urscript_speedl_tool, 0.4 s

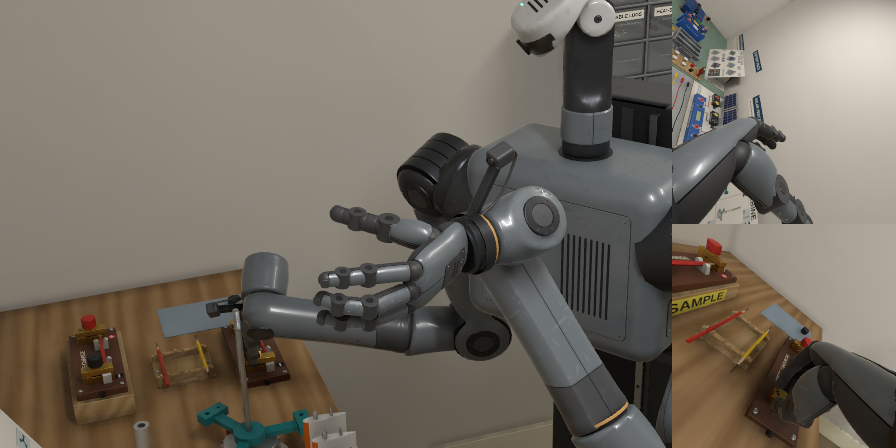R -208 994 1672, -1 100 -1, -27 0 96, 13, tips 18 32 123, 25 61 124, 6 61 124, -14 42 56. L -29 480 997, -98 -17 7, 11 -23 97, 96, tips 17 13 122, 29 -106 123, 6 -107 125, -18 -107 121. Base. Camera 1819, -3 41 91, 100 6 0

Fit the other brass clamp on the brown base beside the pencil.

speedl(in_tool([-0.001, 0.000, -0.011, 0.00, 0.00, 0.00]), a=5) # right
rq_move(208) # right
set_thumb([-0.005, -0.037, 0.010]) # right
set_index([0.001, 0.022, 0.006]) # right
set_middle([0.000, 0.022, 0.006]) # right
set_ring([0.000, 0.000, 0.000]) # right
speedl(in_tool([0.000, 0.000, 0.000, 0.00, 0.00, 0.00]), a=5) # left
rq_move(0) # left
set_thumb([0.000, 0.000, 0.000]) # left
set_index([0.000, 0.000, 0.000]) # left
set_middle([0.000, 0.000, 0.000]) # left
set_ring([0.000, 0.000, 0.000]) # left
set_base([0.000, 0.000, 0.000])
